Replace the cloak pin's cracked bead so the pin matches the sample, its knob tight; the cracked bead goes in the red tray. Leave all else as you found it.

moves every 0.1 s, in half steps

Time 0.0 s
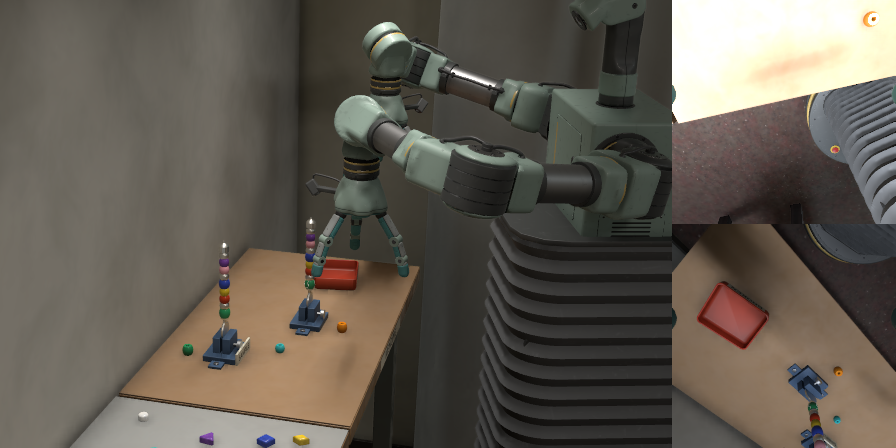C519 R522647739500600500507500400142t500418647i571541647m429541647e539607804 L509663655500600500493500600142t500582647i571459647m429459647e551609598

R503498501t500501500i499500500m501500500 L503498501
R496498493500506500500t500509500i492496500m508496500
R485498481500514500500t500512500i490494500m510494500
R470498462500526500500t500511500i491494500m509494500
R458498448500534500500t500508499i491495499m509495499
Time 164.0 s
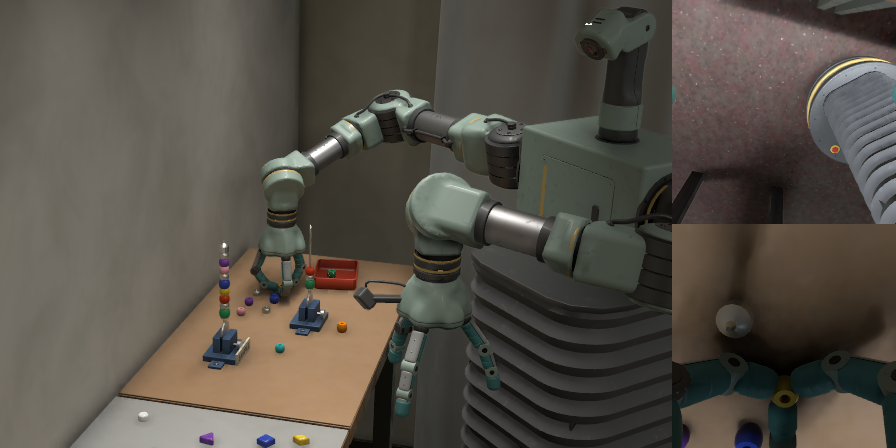C519 R473713735500600500597500476010t500487631i512506631m488506631e529628769 L531663551500600500449500586142t500582647i571459647m429459647e594609519

R502396499
R504368495
R508354489
R514350476
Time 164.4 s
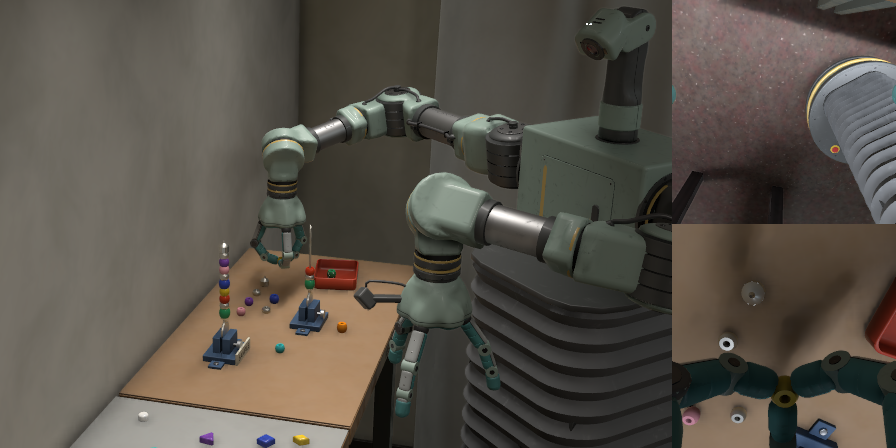C519 R473698734499600500597500476010t500487631i512506631m488506631e533626771 L531663551500600500449500586142t500582647i571459647m429459647e594609519

R519352464
R527356449
R533362434
R540376419
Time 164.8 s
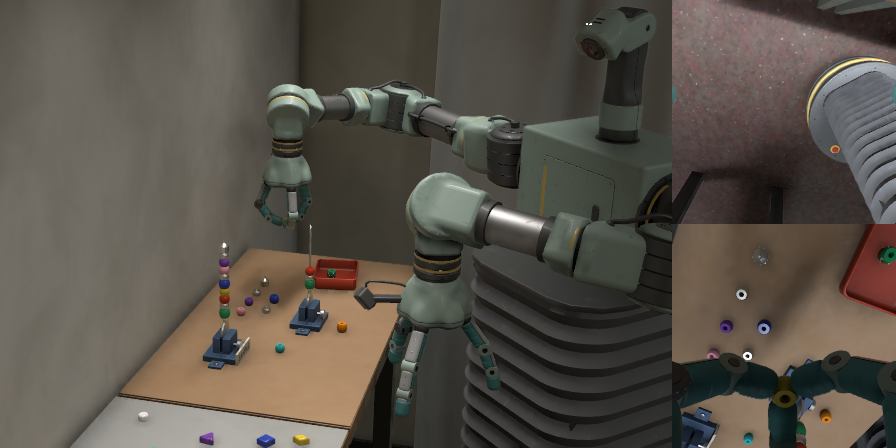C519 R475676729499600500597501476010t500487631i512506631m488506631e532624770 L531663551500600500449500586142t500582647i571459647m429459647e594609519

R546390404
R552414390
R557442378
R553476384e440496448
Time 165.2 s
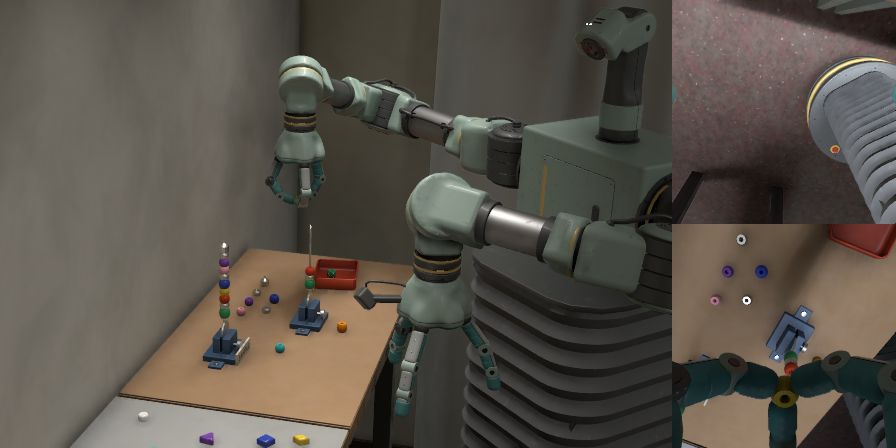C519 R483658712499600500597501476010t500487631i512506631m488506631e523623764 L531663551500600500449500586142t500582647i571459647m429459647e594609519

R543508411e453500460
R528522444e473502476
R517518473e487504489
Rt500510494m516493488e494500494
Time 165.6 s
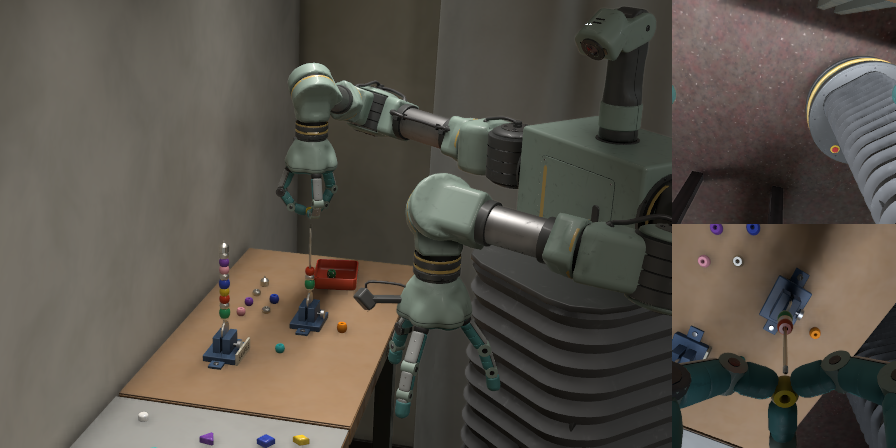C519 R487660700500600501597501476010t500487631i512506631m488506631e518623760 L531663551500600500449500586142t500582647i571459647m429459647e594609519

hold
R504498498
hold
R504500498
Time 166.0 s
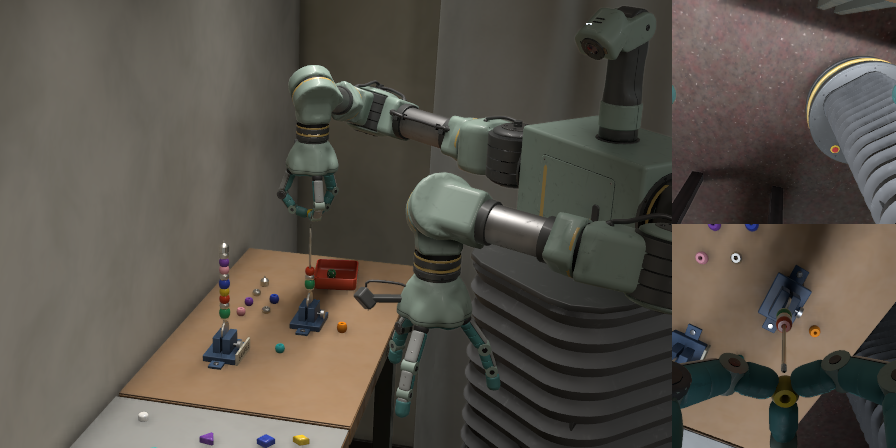C519 R488661699500600500597500476010t500487631i512506631m489506631e518623760 L531663551500600500449500586142t500582647i571459647m429459647e594609519

R504508498
R503516496
R503522496
R501524497
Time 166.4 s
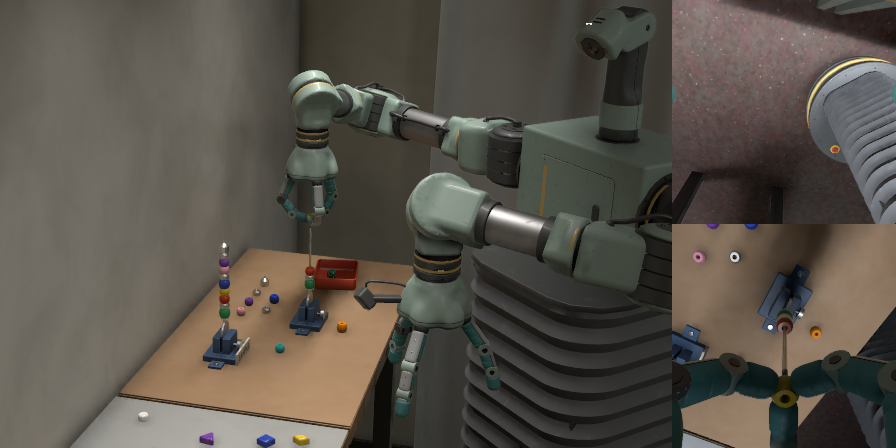C519 R488663699500600500597500476010t500487631i512506631m489506631e518624760 L531663551500600500449500586142t500582647i571459647m429459647e594609519

R502534499
R503548501
R504578498
R504596498
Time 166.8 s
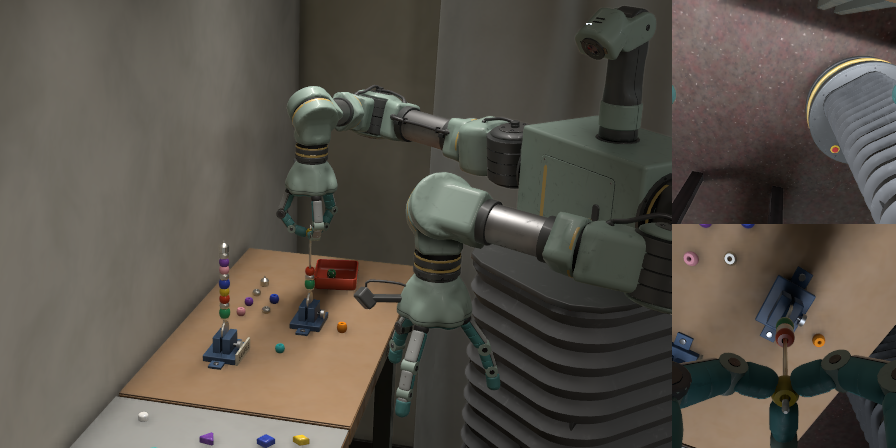C519 R488672699500600500597500476010t500487631i513506631m489506631e519625761 L531663551500600500449500586142t500582647i571459647m429459647e594609519

R504596498
R504582498
R504552498
R504528498
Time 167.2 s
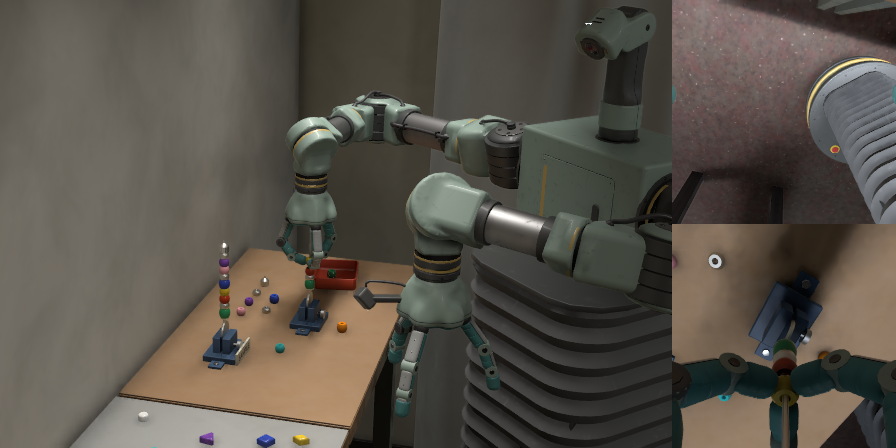C519 R488685699500600500597500476010t500487631i513506631m489506631e520628762 L531663551500600500449500586142t500582647i571459647m429459647e594609519

R504508498
hold
Ri483493489
hold
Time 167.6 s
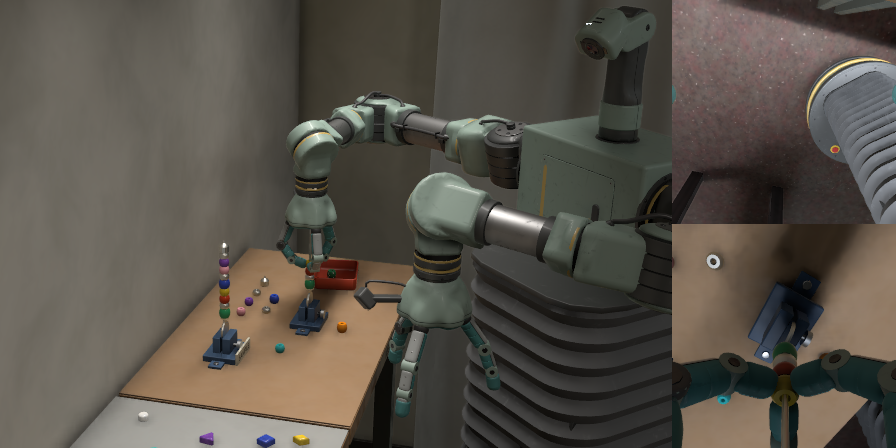C519 R488686699500600500597500476010t500487631i513506631m489506631e520628762 L531663551500600500449500586142t500582647i571459647m429459647e594609519

Rt500505497i491496495m508496495
R504496498500496500500t500499500i500499500m501500500
Rt500498500i501500500m499501500
R502496499500498500500t500498500i502501500m498501500
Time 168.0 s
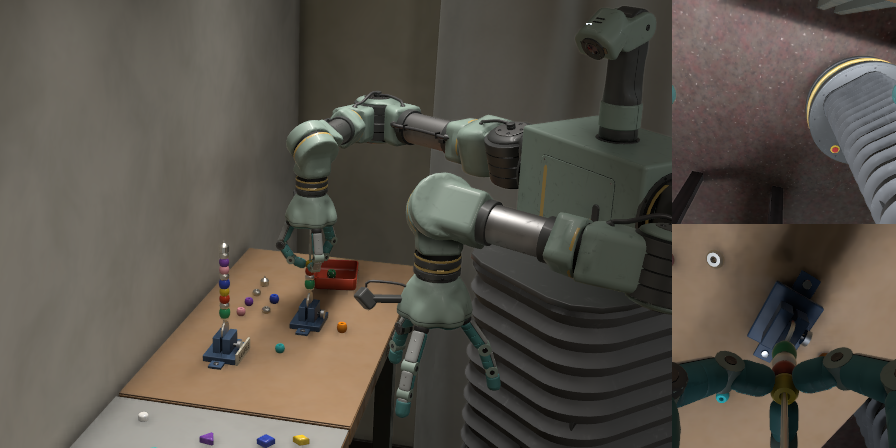C519 R488685699500600500597500477013t500485632i515506632m488507632e520628762 L531663551500600500449500586142t500582647i571459647m429459647e594609519

R502486499500502500500t500497499i502502499m497502499
R502466499t500495500i504503500m495503500
R503434501t500495500i504504500
R503398501t500497501i502503501m496502501
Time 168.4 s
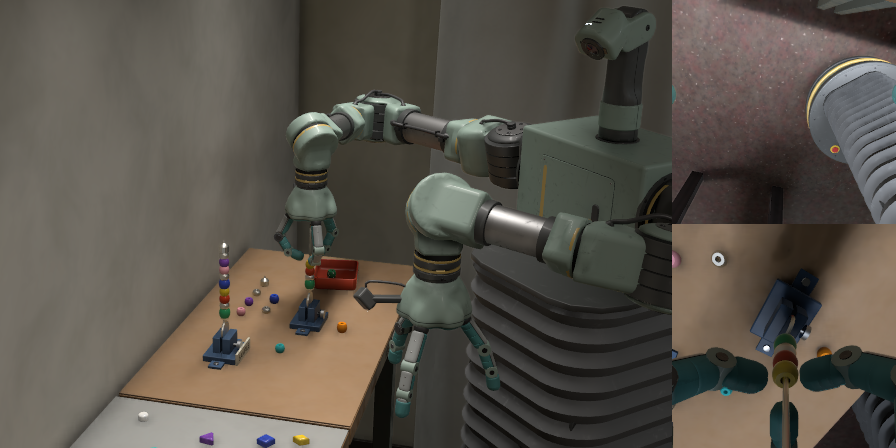C519 R488680699500600500597500476024t500480632i519510632m483510631e520627762 L531663551500600500449500586142t500582647i571459647m429459647e594609519

R500372504
R495358512t500499501
R479382532
R457430562
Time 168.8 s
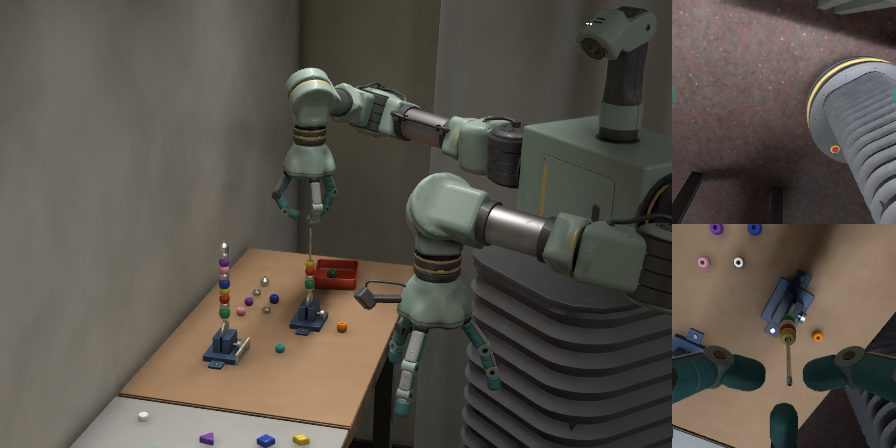C519 R486660702500600500597500476026t500479633i519511632m482510632e518624761 L531663551500600500449500586142t500582647i571459647m429459647e594609519

R438492584
R433548591
R440588583
R450614568
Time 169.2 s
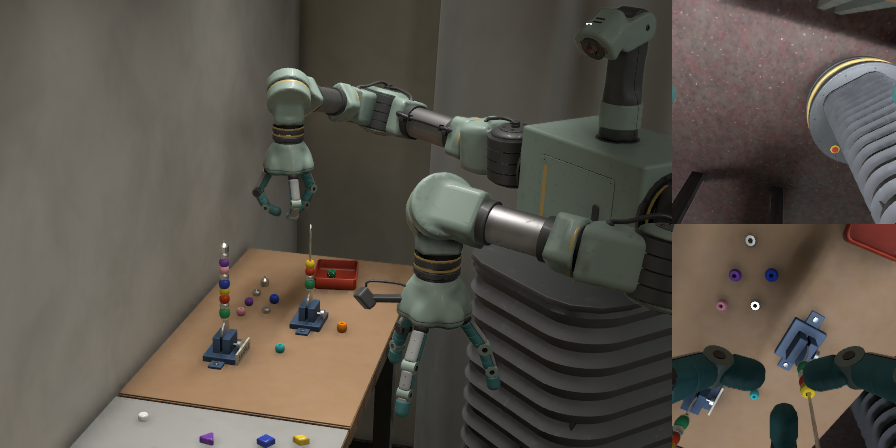C519 R477665714501600499597499476026t500478633i519511632m482510632e523624764 L531663551500600500449500586142t500582647i571459647m429459647e594609519

R462628552
R472636540
R480642529
R488644520
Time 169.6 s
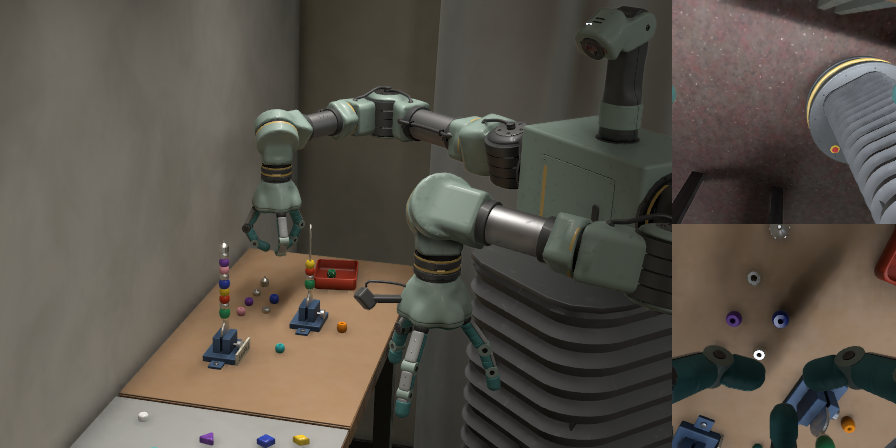C519 R471689722501600500597499476026t500478633i519511632m482510632e525626766 L531663551500600500449500586142t500582647i571459647m429459647e594609519

R495632512
R498608505
R503574501
hold
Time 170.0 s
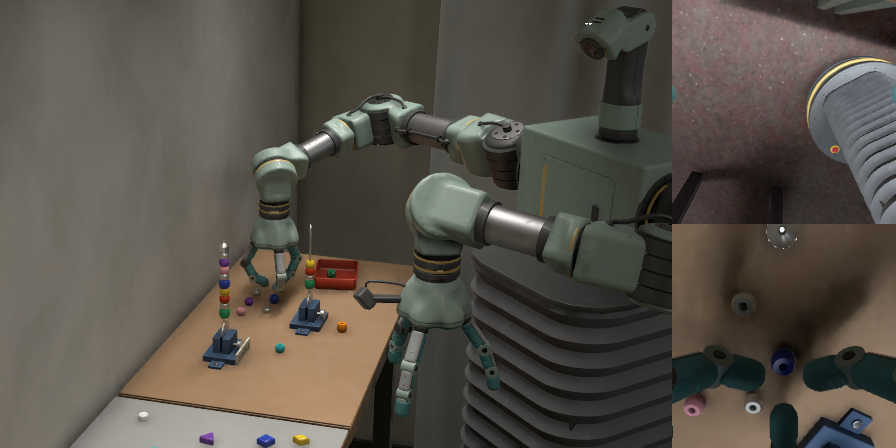C519 R470705723500600500597500476026t500478633i519511632m482510632e524629765 L531663551500600500449500586142t500582647i571459647m429459647e594609519

R504516498
hold
hold
hold
R502508499
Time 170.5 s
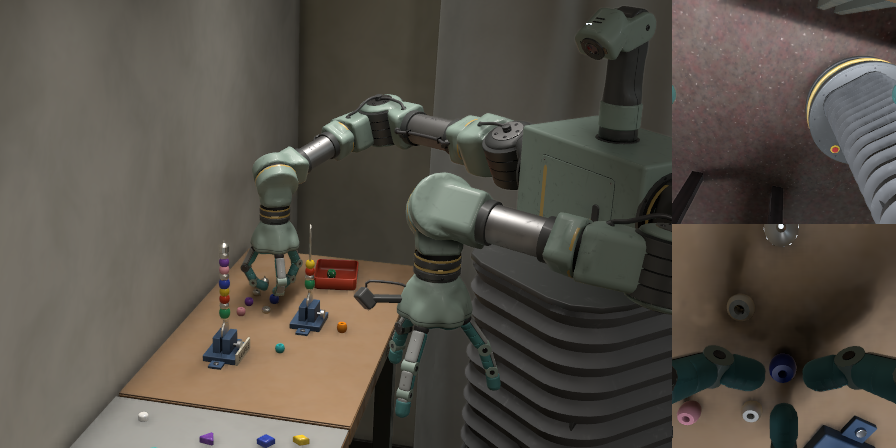C519 R470708723500600500597500476026t500478633i519511632m482510632e524629765 L531663551500600500449500586142t500582647i571459647m429459647e594609519

R501520497
R501532497
R502534499
R502524499
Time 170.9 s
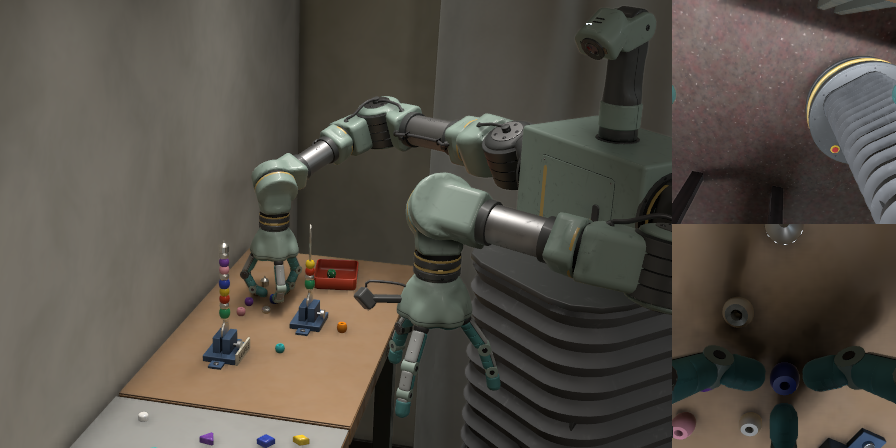C519 R470712722500600500597500476026t500478633i519511632m482510632e523630764 L531663551500600500449500586142t500582647i571459647m429459647e594609519

hold
hold
hold
hold
Rt500505500i496498500m504498501
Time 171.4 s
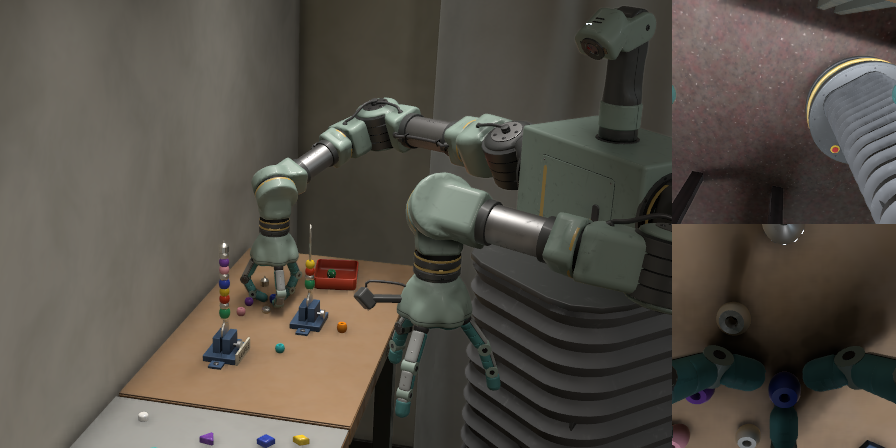C519 R470714722500600500597500476026t500478633i519511632m482510632e522631764 L531663551500600500449500586142t500582647i571459647m429459647e594609519

hold
Rt500505500i496498500
Rt500504500i496497500m505497500
Rt500504500i496497500m505497500
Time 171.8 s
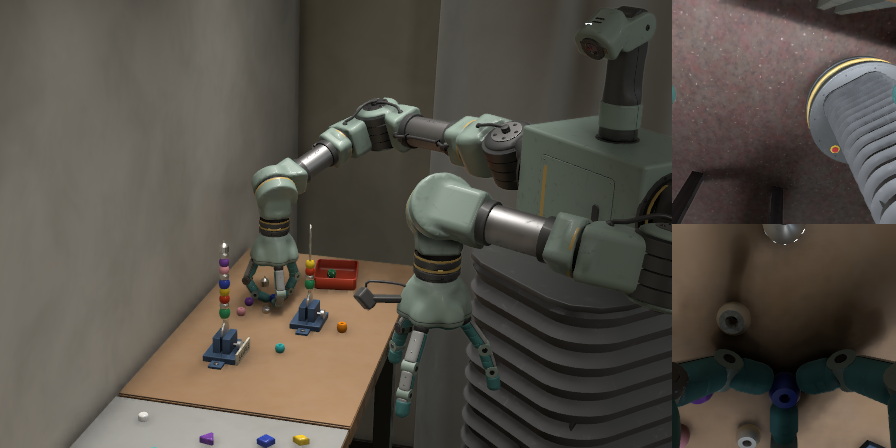C519 R470714722500600500597500476016t500484633i515508633m486508633e522631764 L531663551500600500449500586142t500582647i571459647m429459647e594609519

Rt500500499i499499499m501499499
R503498501t500504496i493496494m507496494
Rt500509493i487493489m513493489
Rt500512491i483491486m517491485
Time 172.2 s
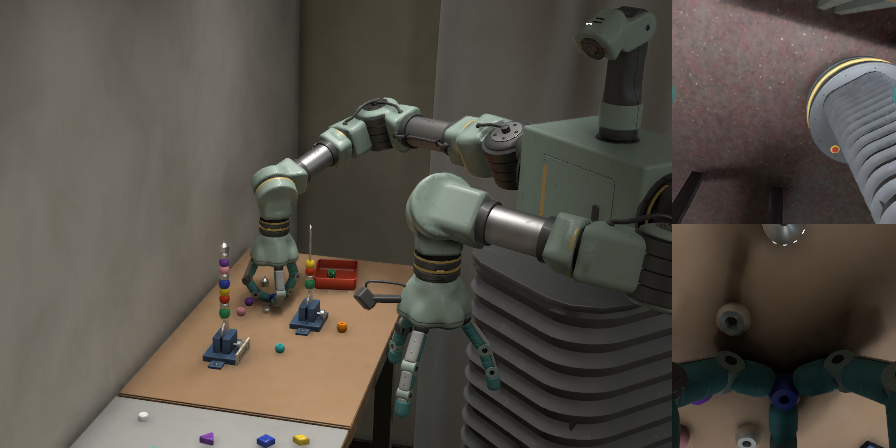C519 R470714723500600500597500476013t500486631i513507631m487507632e522631764 L531663551500600500449500586142t500582647i571459647m429459647e594609519

Ri484492488m516491487
R504486498t500510493
R504470498t500510494m515492489
R502440499
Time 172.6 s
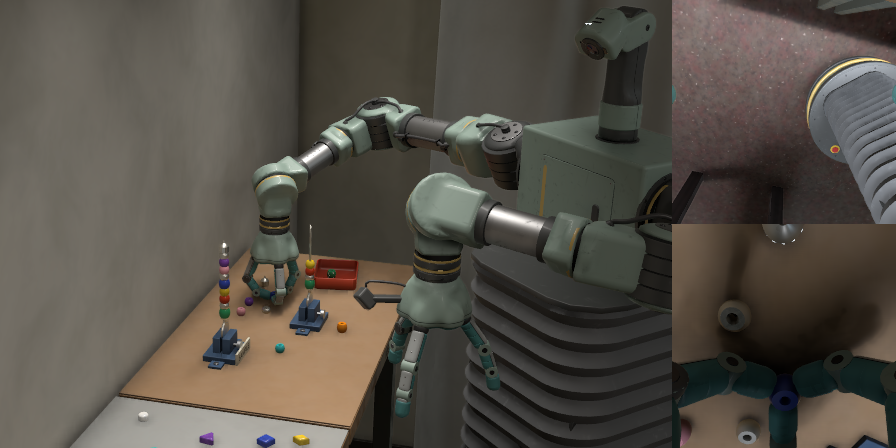C519 R470712722500600500597500476012t500486631i513507631m487507631e523631764 L531663551500600500449500586142t500582647i571459647m429459647e594609519

R502408499
R504380498
R508364493
R512358489
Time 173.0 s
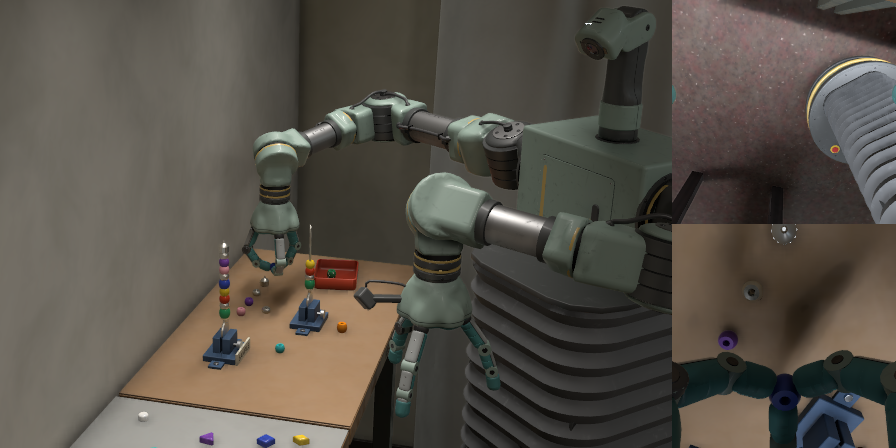C519 R470694722500600500597500476012t500486631i513507631m487507631e525627766 L531663551500600500449500586142t500582647i571459647m429459647e594609519

R517358482
R524360473
R532364462
R542372452
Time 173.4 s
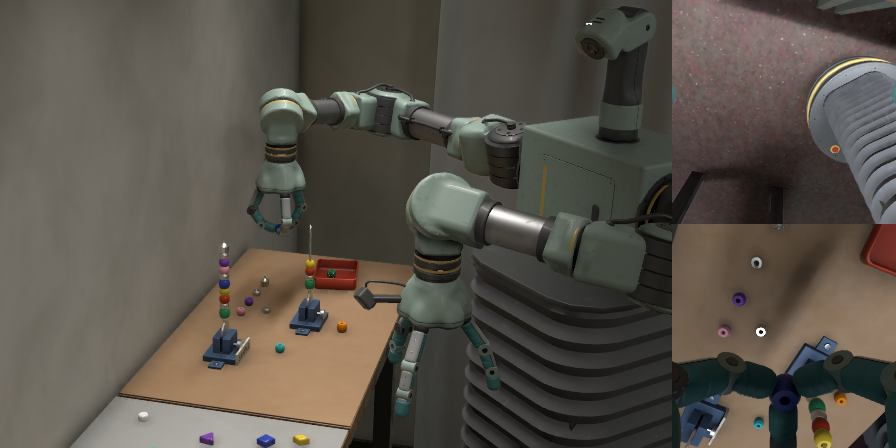C519 R473673718500600500597500476012t500486631i513507631m487507631e525625766 L531663551500600500449500586142t500582647i571459647m429459647e594609519

R552382440
R563402427
R571428413
R569464417
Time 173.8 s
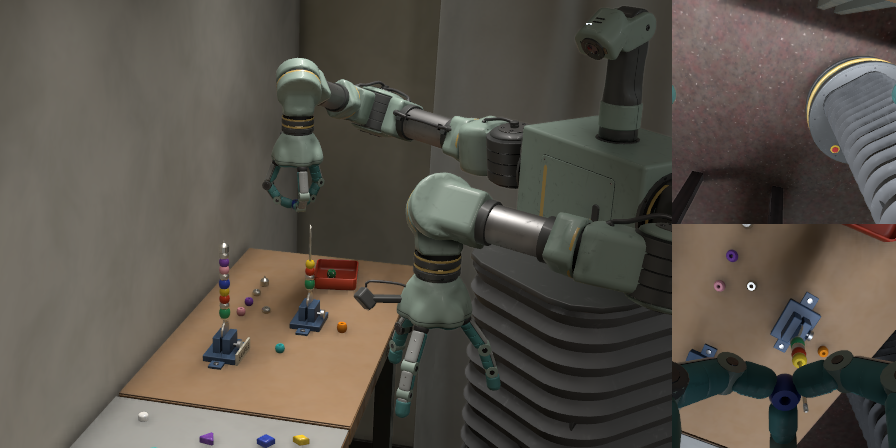C519 R482658706499600500597501476012t500486631i513507631m487507631e520624762 L531663551500600500449500586142t500582647i571459647m429459647e594609519

R555498434
R537516459
R521516480
hold
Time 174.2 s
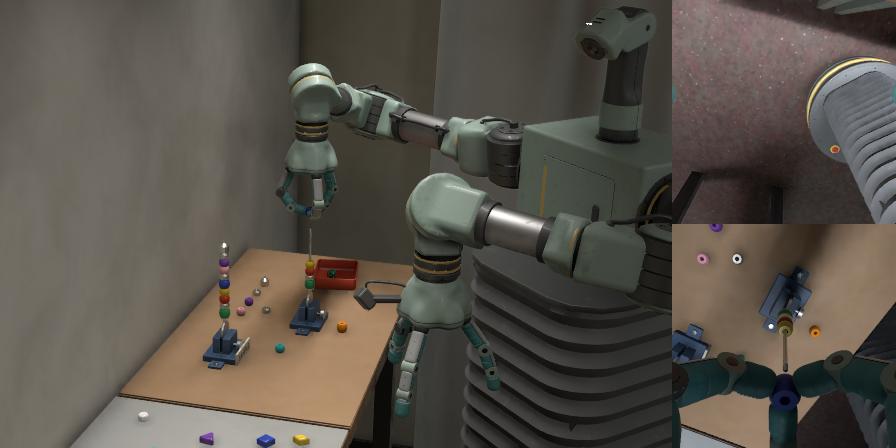C519 R488660700500600500597500476012t500486631i513507631m487507631e517625759 L531663551500600500449500586142t500582647i571459647m429459647e594609519

hold
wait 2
R502506499
R502516499
R502522499
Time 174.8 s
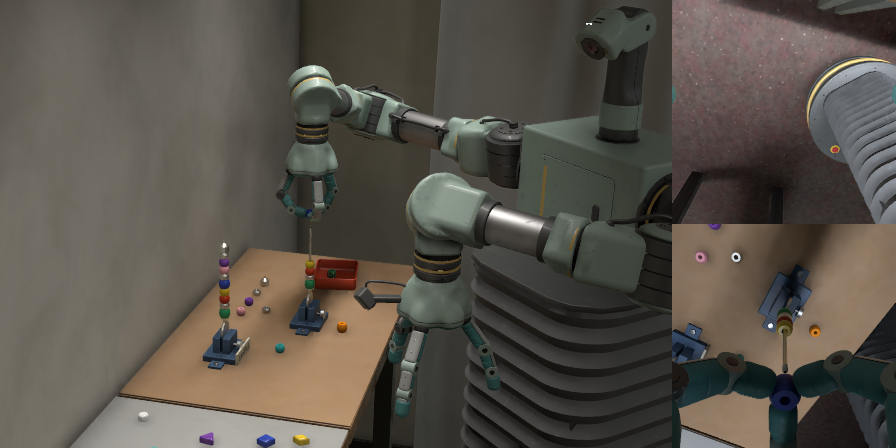C519 R488661699500600500597500476012t500486631i513507631m487507631e517625759 L531663551500600500449500586142t500582647i571459647m429459647e594609519

R502524499
R503528501
R503538501
R503560501
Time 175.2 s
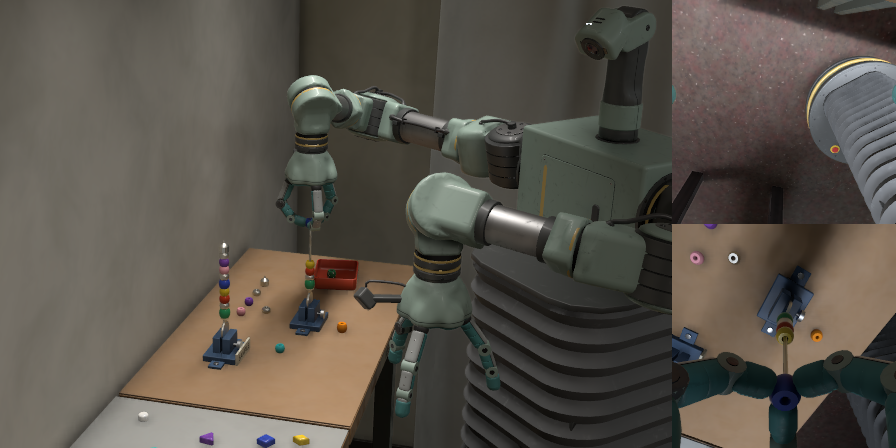C519 R488666700500600500597500476012t500486631i513507631m487507631e518626760 L531663551500600500449500586142t500582647i571459647m429459647e594609519

R504580498m516493489
R502582499
R504572500
R503546501
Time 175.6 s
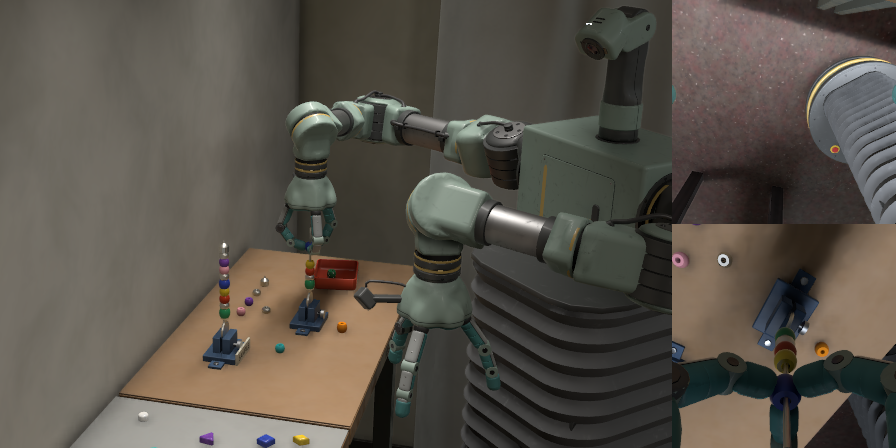C519 R488677699500600500597500476012t500486631i513507631m488507631e520628762 L531663551500600500449500586142t500582647i571459647m429459647e594609519

hold
hold
hold
hold
Rt500507496i487494492m512494492
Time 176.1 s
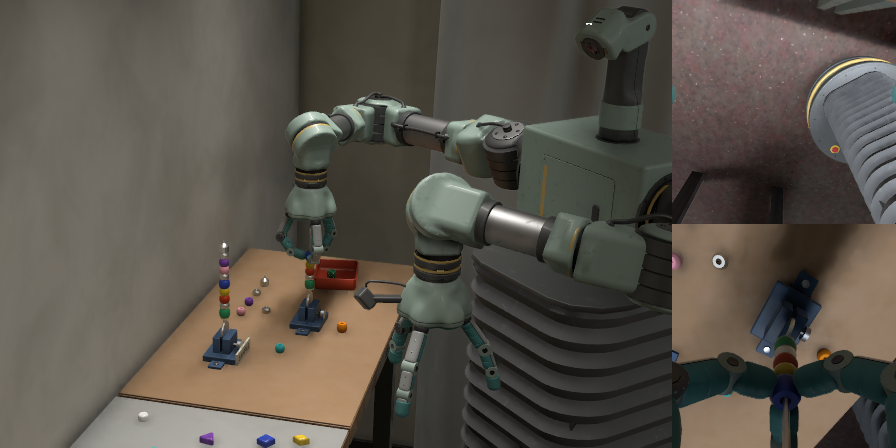C519 R488682700500600500597500476012t500486631i513507631m488507631e520628762 L531663551500600500449500586142t500582647i571459647m429459647e594609519

R504496498500498500500t500502499i495498498m505498498
Rt500499500i501500500m499500500
R504494498t500498500i502501500m499501500
R502480499500502500500t500497499i502501499m498501499
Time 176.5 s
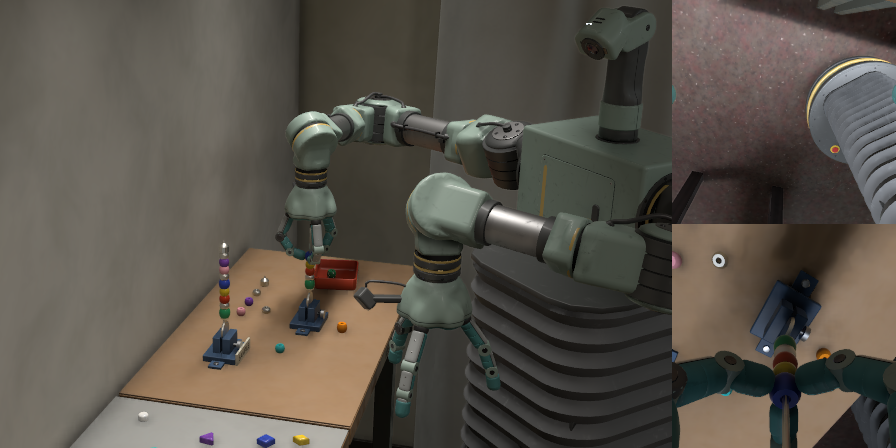C519 R488682699500600500597500477016t500484632i515508632m486508632e520629762 L531663551500600500449500586142t500582647i571459647m429459647e594609519

R503458501t500496499i503502499m497502499
R503424501
R503396501t500498500i501501500m497502500
R493378504t500498501i501501501m498501501e478476480 Le496500502
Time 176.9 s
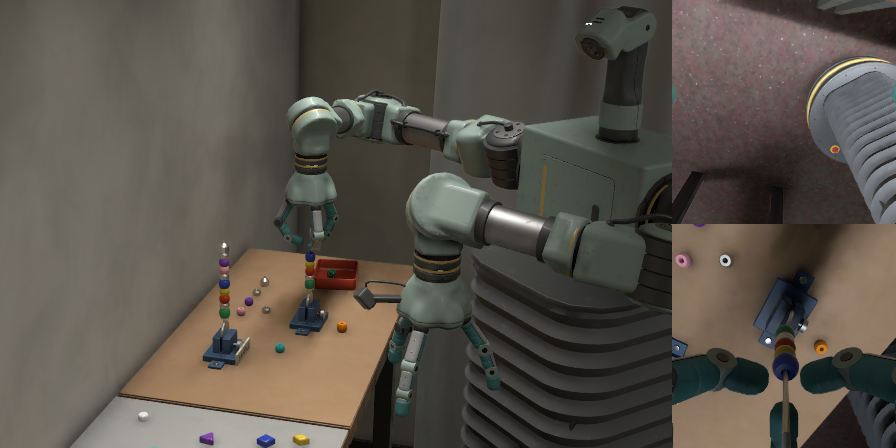C519 R488673700500600500597500476023t500481631i517510631m483510631e519627761 L531663551500600500449500586142t500582647i571459647m429459647e594609519

R479382511
R451426527t500498501
R427484537t500499501i501500501
R420546541
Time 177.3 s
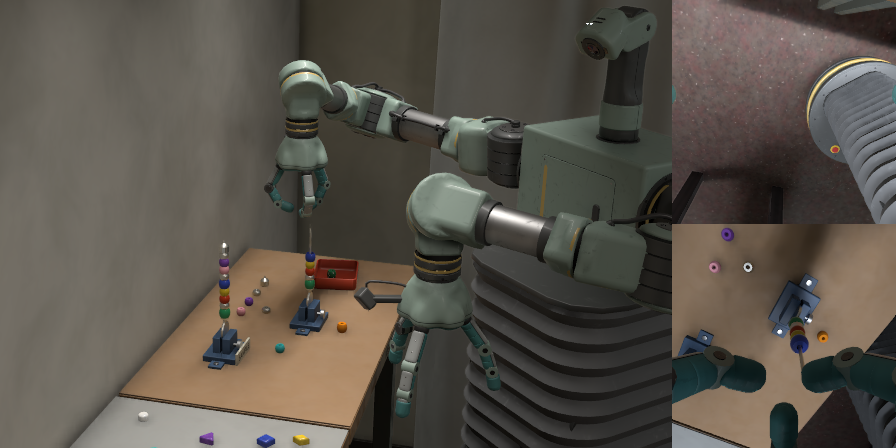C519 R482659703500600499597500476025t500479632i518510632m482510632e517624759 L531663551500600500449500586142t500582647i571459647m429459647e594609519

R425588538
R440612532
R454624525
R468630517
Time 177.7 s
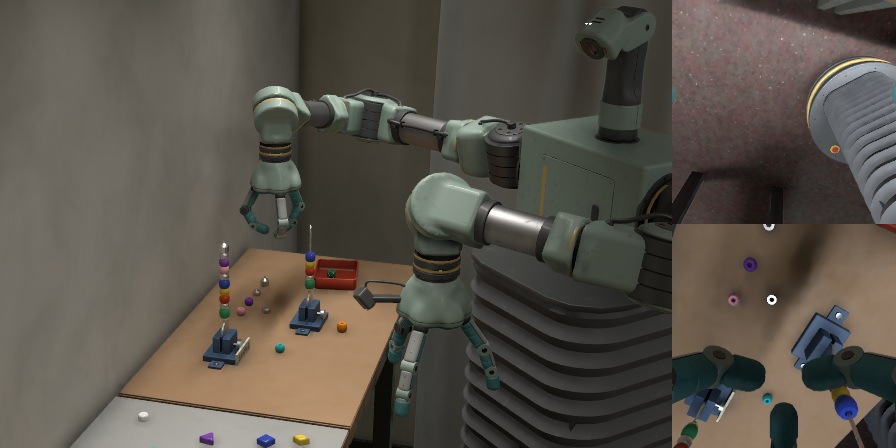C519 R470675708501600500597499476026t500479632i518510632m482510632e517627760 L531663551500600500449500586142t500582647i571459647m429459647e594609519

R477634512
R486634508
R493628504
R499608503
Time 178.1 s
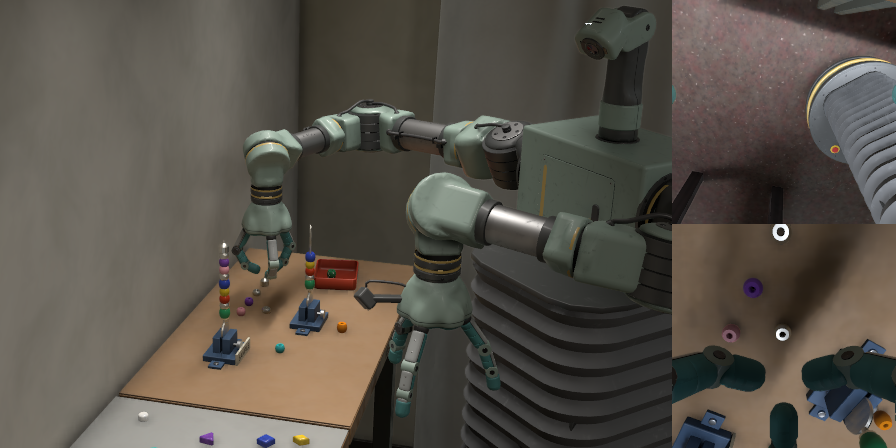C519 R467696710501600500597499476026t500479632i518510632m482510632e517632759 L531663551500600500449500586142t500582647i571459647m429459647e594609519

R503582501
R503550501
hold
hold
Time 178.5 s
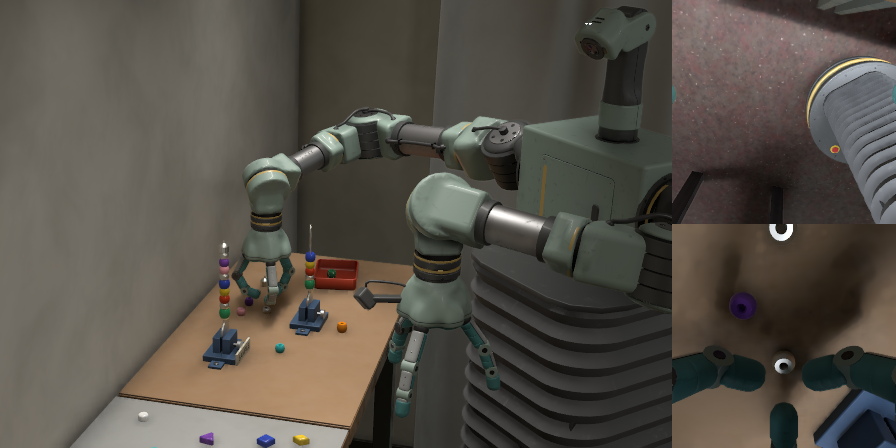C519 R467707710500600500597500476026t500479632i518510632m482510632e517635759 L531663551500600500449500586142t500582647i571459647m429459647e594609519

hold
hold
R502510499
R502522499501500502500
R502534499
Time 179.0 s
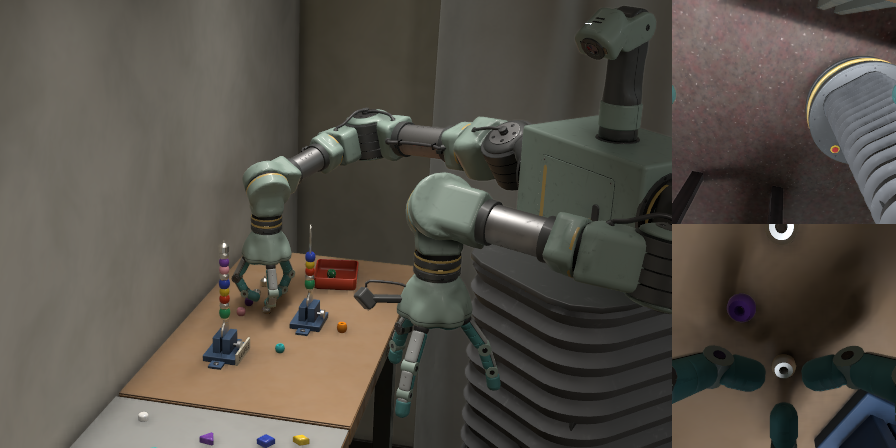C519 R467709710500600500597500476026t500479632i518510632m482510632e517636758 L531663551500600500449500586142t500582647i571459647m429459647e594609519

R503536501
R503526501
hold
hold
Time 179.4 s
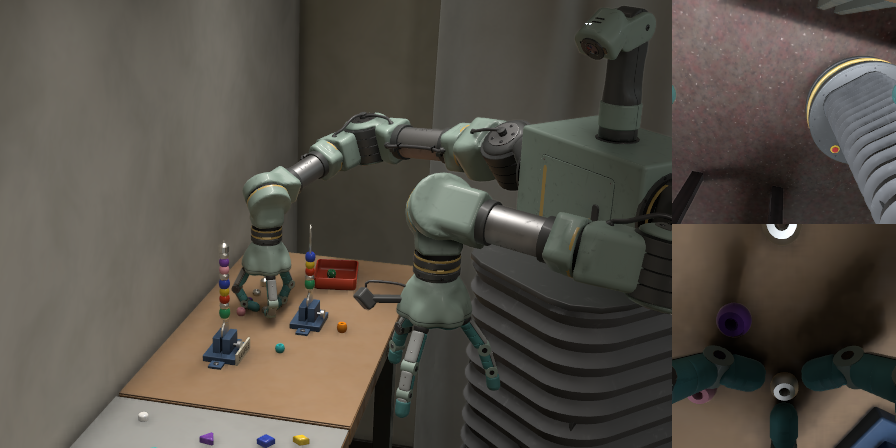C519 R467714710500600500597500476026t500479632i518510632m482510632e516637758 L531663551500600500449500586142t500582647i571459647m429459647e594609519

hold
hold
Rt500505500i496498500m504498500
hold
Rt500505500i496498500
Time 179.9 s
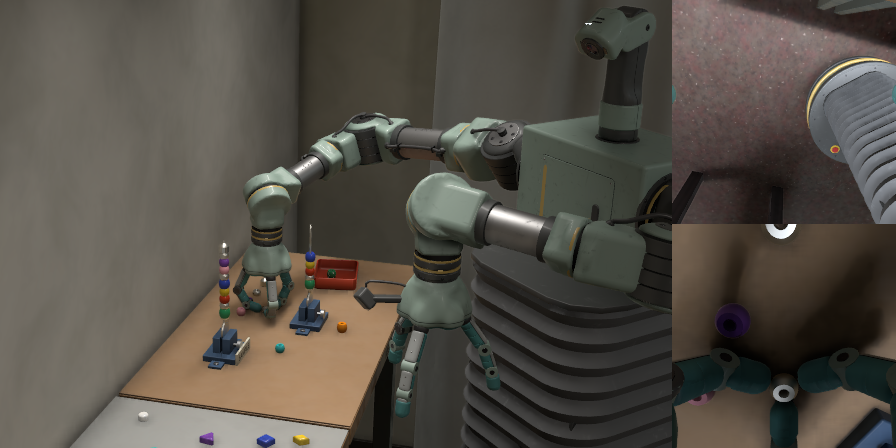C519 R467714710500600500597500476020t500482632i516509633m484509632e516637758 L531663551500600500449500586142t500582647i571459647m429459647e594609519

Rt500504500i496498500m504498500
Rt500503500i496498500m504498500
Rt500504500i496498500m504498500
Rt500501499i497498498m502498498
Rt500506496i491495493m509495493
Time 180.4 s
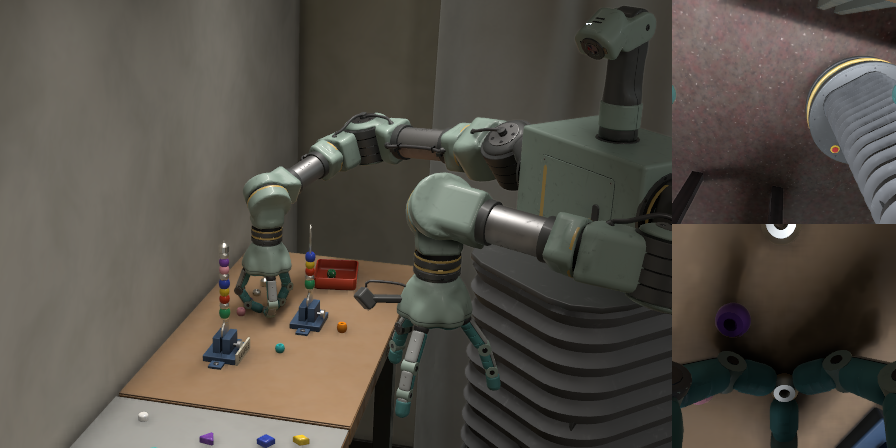C519 R467714710500600500597500476013t500486633i513507633m487507633e516637758 L531663551500600500449500586142t500582647i571459647m429459647e594609519

Rt500510492i485491487m515491487
Rt500512491i484491486m516491487
R502488499t500511492i484492488
R502472499t500510493m515492488
